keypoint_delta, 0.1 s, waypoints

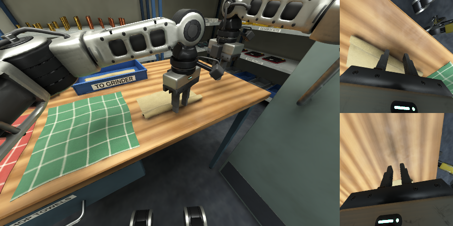R 190 204 445, 0 100 0, 45 0 -89, 21. L 35 241 296, 0 100 0, -67 0 -75, 38. Base. Head -3 43. Camera 1120, 0 68 73, 100 0 0

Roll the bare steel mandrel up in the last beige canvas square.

R500500501500500498500500498 L497499506499500499500500499 B500500500 E501500
